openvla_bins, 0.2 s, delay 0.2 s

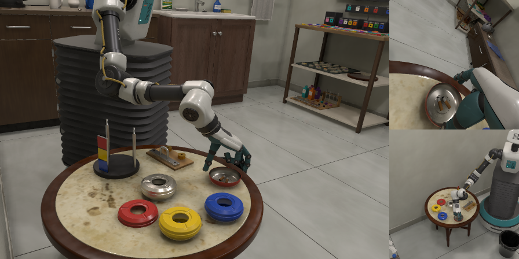R 91 110 1002, -5 92 39, 98 -3 19, 96, tips 15 -12 123, 24 106 124, 7 106 126, -10 40 66, -21 39 59. Base. Camera 1030, 6 -92 -38

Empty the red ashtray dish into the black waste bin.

127 135 131 128 128 128 255 128 128 128 128 128 128 128 128 128 128 128 128 128 128 128 128 128 128
